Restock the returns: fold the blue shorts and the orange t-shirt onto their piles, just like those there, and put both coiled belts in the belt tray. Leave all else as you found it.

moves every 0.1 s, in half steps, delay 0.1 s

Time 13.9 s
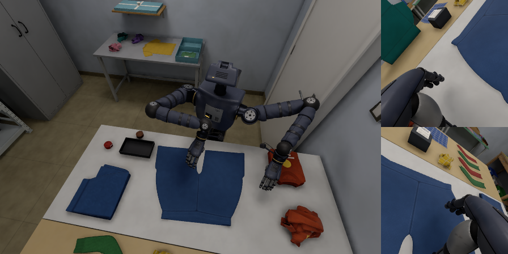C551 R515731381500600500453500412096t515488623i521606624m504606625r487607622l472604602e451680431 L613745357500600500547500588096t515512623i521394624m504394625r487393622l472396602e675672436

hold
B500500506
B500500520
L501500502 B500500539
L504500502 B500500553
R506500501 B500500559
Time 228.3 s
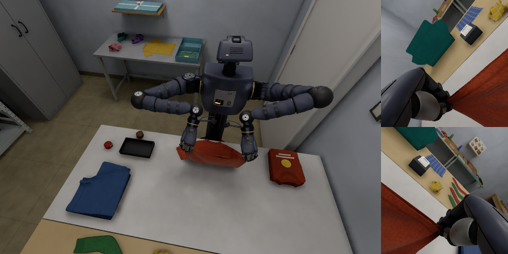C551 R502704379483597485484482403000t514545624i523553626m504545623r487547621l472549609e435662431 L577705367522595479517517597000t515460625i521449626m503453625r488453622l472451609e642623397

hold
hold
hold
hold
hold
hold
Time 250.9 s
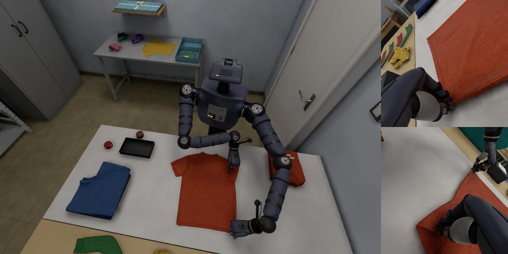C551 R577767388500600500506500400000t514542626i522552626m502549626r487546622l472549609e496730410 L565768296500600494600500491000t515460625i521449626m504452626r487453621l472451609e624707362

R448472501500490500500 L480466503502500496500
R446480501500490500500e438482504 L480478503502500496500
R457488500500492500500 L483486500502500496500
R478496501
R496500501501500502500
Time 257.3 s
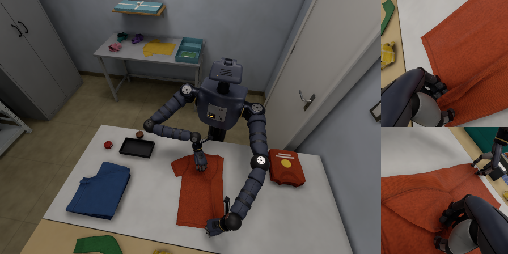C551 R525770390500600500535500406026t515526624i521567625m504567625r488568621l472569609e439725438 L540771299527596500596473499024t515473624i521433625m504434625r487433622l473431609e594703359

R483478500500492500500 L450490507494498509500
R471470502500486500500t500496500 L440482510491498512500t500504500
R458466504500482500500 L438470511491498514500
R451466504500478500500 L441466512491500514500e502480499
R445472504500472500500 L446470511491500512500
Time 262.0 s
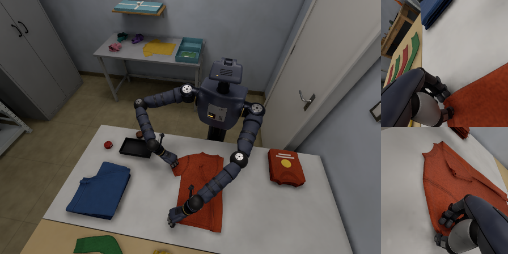C551 R474772396501600500596500472016t515531625i521562625m504563625r488561622l473563609e420710471 L486772308501597477600500506015t515469625i521437626m504440625r487441622l472436610e569708367

R502502499t499505500i500495500m500495500r500495500l500495500 Lt500495500i500507499m500505500r500506500l500506500
R502502499t499505500i500494500m500495500r500495500l500495500 L504504499t500495500i500508499m500505500r500506500l500506500
R500502497t500505500i500494500m500495500r500495500l500495500 L504504499t500494500i500507499m500505500r500506500l500506500
R500502497t500506500i500494500m500495500r500495500l500495500 L504504499t500494500i500506500m500505500r500505500l500506500
Rt500506500i500494499m500495500r500495500l500495500 L504504499t500493500i500506499m500505500l500506500
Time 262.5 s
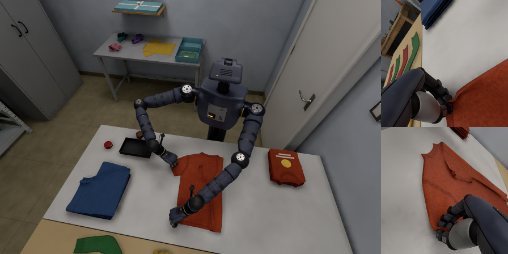C551 R474772396500600500596500472002t515538625i521555626m504556625r487554622l472555609e420710471 L486772308501597477600500506001t515463625i521446626m504448626r487450622l472445610e570708366

Rt500508499i500493498m500495500r500495500l500496500 Lt500492499i500507498m500505499
Rm500494500 Li500505499m500502499
Rt501504498i500497499m500494499 Lt502482494i499511496m500506497
Rt501512496i499494498m500497498 Lt503470487i498517493m501509495
Rt503526490i498487495m500495496 Lt505461480i497522490m501512494
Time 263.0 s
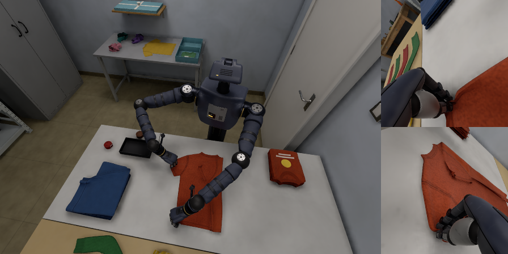C551 R475772396500600500596500472000t514538626i522552626m504551627r487548622l472549609e420710470 L487772308501597477600500506000t515461626i522448626m504450626r487453622l472451610e571708366

Rt504537483i497481492m500492495 Lm501511494
Rt505539481i497479491m501490495 Lt505462481
Lt505462481
Rt505538481
R500502500
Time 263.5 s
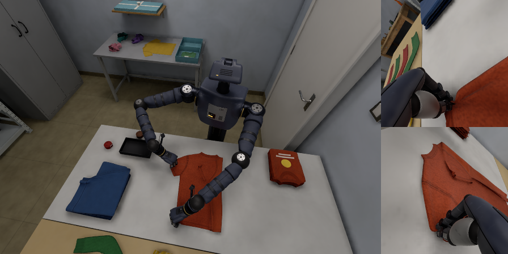C551 R474772396500600500596500472000t514541625i522550625m505552626r487547622l472549609e420710470 L487772308501597477600500506000t514459625i522449626m502452626r487453622l472451610e571708366

R502500499 L502502499
R504490499500498503500 L502496499501500502500
R509476498501498504500 L504488499502500503500
R519458498501500504500 L507476500504500505500
R528448497502500506500 L510468500502500506500t507470484
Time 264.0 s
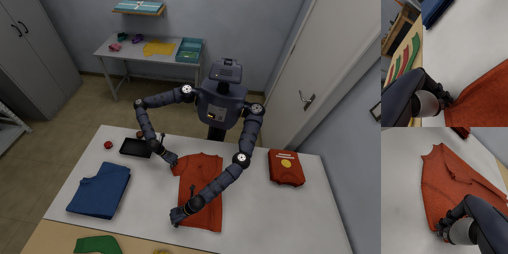C551 R475770396499600500596501473000t515542625i522551626m505552626r487547622l472549609e420709470 L487771308500598478600501506000t512452623i522450626m503454624r487453622l472451610e572708365

R535450496502498506500 L514468499503500508500
R541454494502496506500 L516474498503500508500
R545460494502496506500 L516482498504500505500e526486491
R548466494 L516486498504500505500
R539476496501498502500 L516490498504500505500
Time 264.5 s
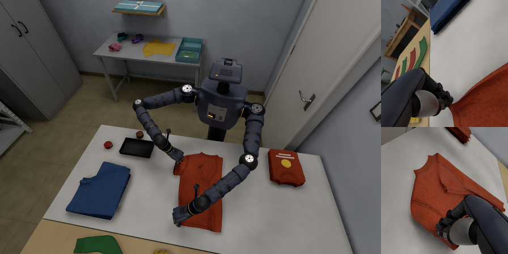C551 R485757394493600502597507475000t515542625i522551626m505552626r487547622l472549609e421704463 L490764308495598481600507506000t512452623i522450626m503454624r487453622l472451610e580704362

R528486497501498502500 L512494499
R516494498
hold
L500500500
hold
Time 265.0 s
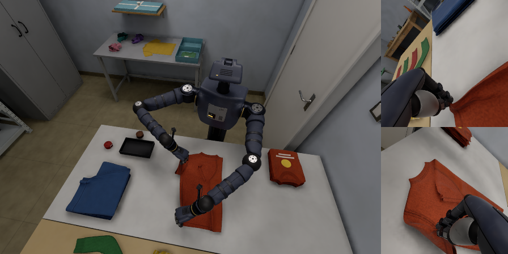C551 R491753394492600502597509476000t515542625i522551626m505552626r487547622l472549609e423703457 L493762308493598482599509506000t512452623i522450626m503454624r487453622l472451610e583704361

hold
R503500500
R513496498500500503500 L506498498501500502500
R529492496 L512496499
R548488494501498504500 L520496497501502504500
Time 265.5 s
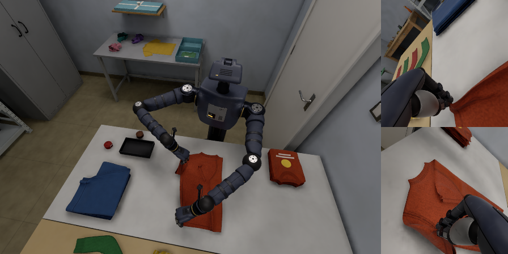C551 R493753393491600502597509476000t515542625i522551626m505552626r487547622l472549609e423703456 L494762307492598483599509506000t512452623i522450626m503454624r487453622l472451610e584704361

R561488492502496506500e524486445 L528496497502502506500
R568490491500496507500e530482437 L529498496503502508500
R568494491500498507500 L526498495503502508500
R567498492501498504500 L525498496503502508500
R567500492501496504500 L526500498502502506500e528502497
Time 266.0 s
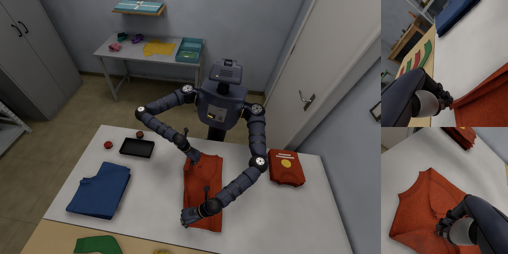C551 R510751391485599503597515479000t515542625i522551626m505553626r487547622l472549609e430700442 L500761306486598485599515504000t512452623i522450626m503454624r487453622l472451610e592706360

R568506491501496504500 L526506498502502506500
R567514490499498506500 L526508495502502506500
R566520491500498507500 L524510495502502506500
R564522492502496506500 L522510496502502506500
R562526493501496504500 L520512497502502506500
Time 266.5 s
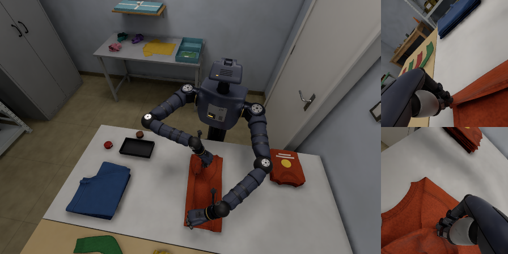C551 R528754388480598504596521482000t515542625i522551626m505553626r487547622l472549609e442699426 L507763305480597487598521502000t512452623i522450626m503454625r487453622l472451610e599708359

R560530493501496504500 L520514497502502506500
R555536494501496504500 L520516497502502506500
R550540493499496506500e547512470 L516518498502502503500
R539536496e542510476 L512516499502502503500
R526528498498498501500 L507512500
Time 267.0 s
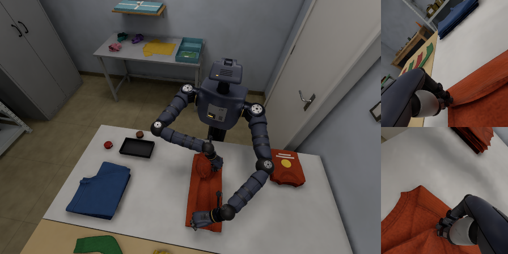C551 R543763386475597504596526486000t515542625i522551626m505553626r487547622l472549609e457703415 L511767305475596489597525501000t512451623i522450626m502454625r487453622l472451610e604713360

R512514499500498500500
hold
hold
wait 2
R508506501 L507504500
R516510501 L512506499
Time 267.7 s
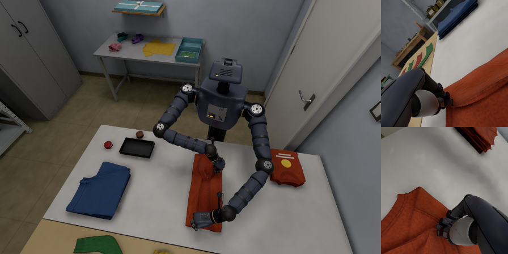C551 R545766386474597504596526487000t515542625i522551626m505553626r487547622l472549609e461704413 L512768305474596489597526501000t513448622i522453625m502453625r487453622l472451610e604715361

R513508500 L510506500
hold
hold
hold
hold
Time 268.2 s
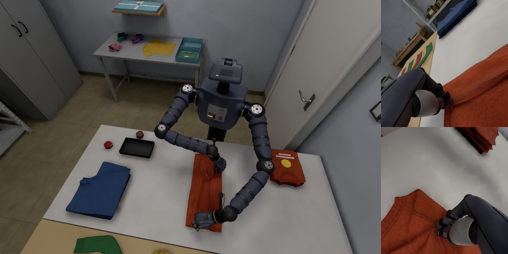C551 R547768386474597504596526487000t515542625i522551626m505553626r487547622l472549609e462705412 L514770304474596489597526501000t513448622i522453625m502453625r487453622l472451610e605715361

R500500500
Rt505536482 Lt506474485
Rt503525489i498490496m499495496r500504500l499504501 Lt505485492i498509496m502504497r500496500l500496500
Rt501503497i499504499m499505499r499514501l499510501 Lt503506500i500495500m502492500r500488500l499489500
Rt501487499i499513500m499511499r500517500l500516500 Lt503517502i499483501m501485501r499484500l500484500
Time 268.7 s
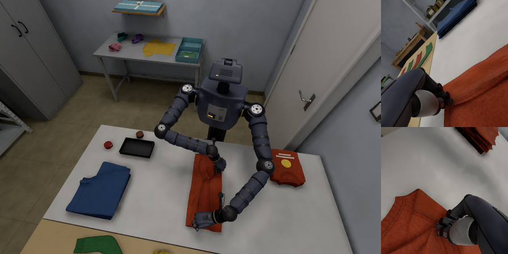C551 R547768386474597504596526487000t514543625i523552626m504554626r487549622l472551610e462705412 L514770304474596489597526501000t513448622i522452625m502451625r487451622l472449610e605715361

Rt501483499i499515499m500513499r501512500 Lt502523503i501484501m500488501r501489500l500487500
Rt501481500i498514499m500511500r501508499l501507499 Li500487501m500488501r501491500
Rt500492500i499506499m500505500l501506499 Li499492501m501493500l501495500
Rt500499500i500501500m500500501 Lr500497500
Rl500503500 Lt500502500
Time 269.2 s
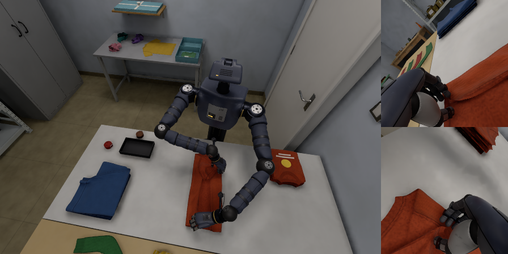C551 R547768386474597504596526487027t515525624i521568625m504568625r488566621l472567609e462705412 L514770304474596489597526501019t515470625i521436625m504436625r488435622l472433610e605715361

Rm500499500 Li500499500
Ri500499500
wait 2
R513488498499502498500t500490500i500509500m500510500r500510500l500509500 L516488498t500508500i500492500m500492500r500492500l500492500
R522472493499504496500i500510500l500510500 L531476494500496500500t500511500i500489500m500489500r500490500l500489500
R515454484497512490500 L538462491503488500500r500490500
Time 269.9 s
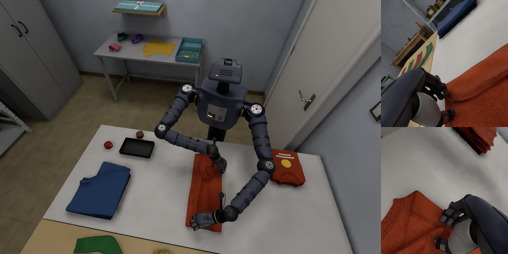C551 R549766386476597503596525486032t515523624i521570625m504571625r488571621l472573609e463705412 L516768304475596489597526501029t515475625i521431626m504431625r488431622l473428610e606715361

R500444473496522485500 L538456491507480500500e545462496
R484448462496528481500 L533460490510476500500e540458497
R475460454496528481500 L527472492510474500500e536466501
R469476448495530486500 L525484494509476498500
R464490445494532489500 L524490492506476498500
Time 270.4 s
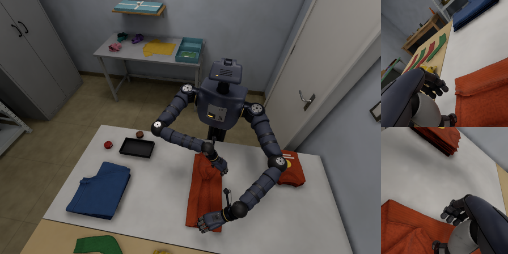C551 R547753376491600503593510464044t515517624i521576625m504576625r488576621l472579609e458703415 L525759302477597491594525522043t515482624i521424626m504424625r488423622l473421610e618706360

R456496441494532489500e472500519 L524494492504476499500
R450496437496530491500 L521494494504476499500
R445496434496530491500 L520496493504476499500
R444498432496530491500 L518498494504476499500
R444498432494530492500 L516498495504476499500
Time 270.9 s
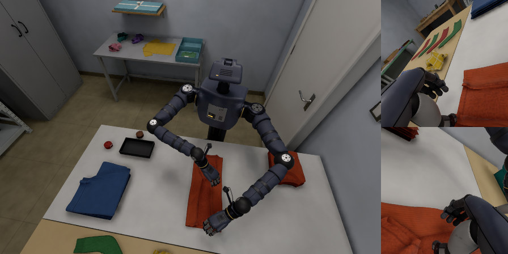C551 R534752359501600501579500438044t515517624i521576625m504576625r488576621l472579609e451704419 L531757300480597491587522544043t515482624i521424626m504424625r488423622l473421610e624699361

R446498431494530492500 L516496495504476499500
R447498430494530492500e495502504 L515496496504478499500
R447500430494530492500e498502501 L514498495503478500500e501466502
R450500427494530492500e505506496 L514500495504476502500e497464500
R454502425496530491500e511508492 L515500496506474501500e500472500
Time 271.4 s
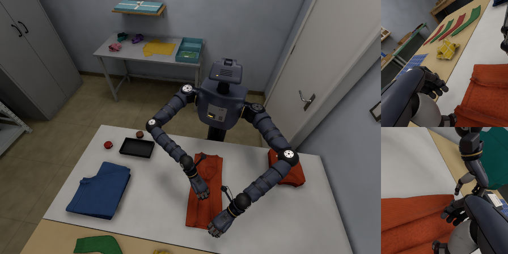C551 R520752339508600495558491419044t515517624i521576625m504576625r488576621l472579609e449705421 L536757298482598490575521563043t515482624i521424626m504424625r488423622l473421610e625691361

R458506424495528494500e521506484 L513504498504474499500e497482500
R462512423495526496500 L513508498502474499500
R467522422496526498500 L513512498503474500500
R470528423496524498500 L512516496503474500500
R474532425496524498500 L510518497503476500500
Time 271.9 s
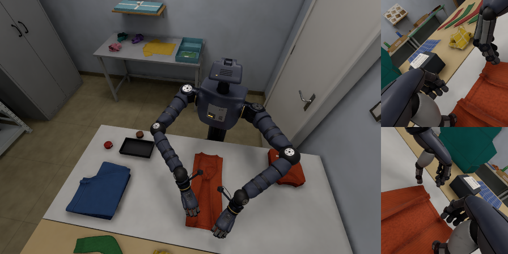C551 R509756318511599489534486407044t515517624i521576625m504576625r488576621l472579609e456708417 L540759297484598489558518580043t515482624i521424626m504424625r488423622l473421610e625687362

R476534428494524499500 L509518496501478502500
R481530442496520501500 L508516497500482500500
R488522457497514500500 L504512499500486500500
R495510476 L501506502
L501502502500498500500
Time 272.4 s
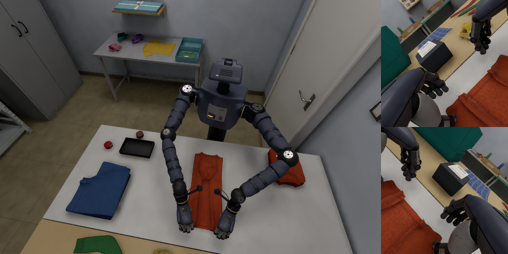C551 R503763302510598485518483403044t515517624i521576625m504576625r488576621l472579609e471712410 L542763296486598487543518589043t515482624i521424626m504424625r488423622l473421610e625692361

hold
L498498501
hold
hold
R498500501 L498500501
R496500501 L496500501 B500500502
